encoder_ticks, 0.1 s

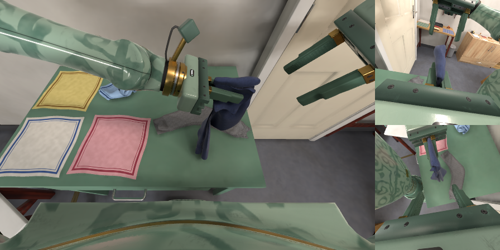R joints 116 76 -81 130 -80 91 -57, 354 -204 1116, 3 56 -82, 100 -5 0, 70. L joints 115 29 -112 126 132 3 140, 362 -102 1070, -4 -95 -30, -100 3 1, 6. Torso joints 285. Base. Head 0 60. Camera 155 0 1303, 50 0 -87, 0 -100 0
3368,2912,1130,3528,1137,3084,1405,70,3356,2378,772,3481,3554,2082,3641,6,285,0,0,2048,2049,2731

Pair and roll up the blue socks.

3369,2911,1130,3528,1136,3084,1406,70,3353,2378,772,3482,3542,2085,3630,0,285,0,0,2048,2049,2730
